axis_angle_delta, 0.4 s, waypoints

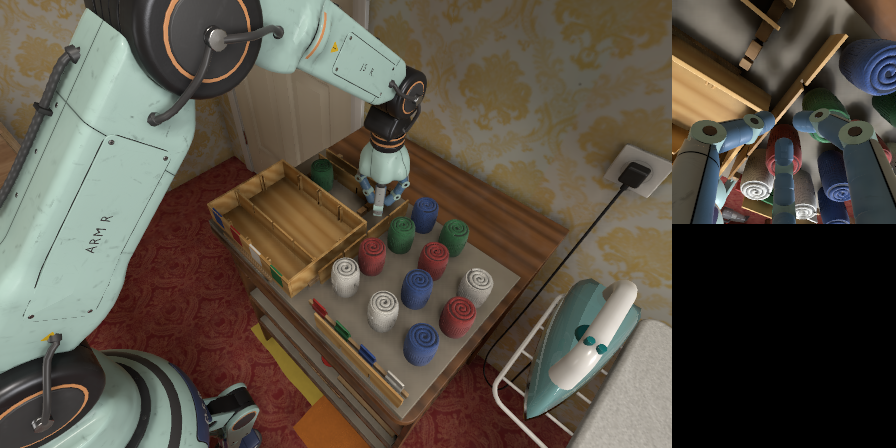R 523 100 131, -1 1 -100, 27 -96 -1, 20, tips 0 -18 146, 16 9 146, -16 9 146. Base. Camera 169 -284 684, 35 54 -77, 83 -56 -1

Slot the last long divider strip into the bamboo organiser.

position: 1.3 -0.8 -1.7; rotation: -0.06 -0.03 -1.00 5.8; gripper: 2.0; thumb: 0.0 0.0 0.0; index: 0.0 0.0 0.0; middle: 0.0 0.0 0.0
base: 0.0 0.0 0.0
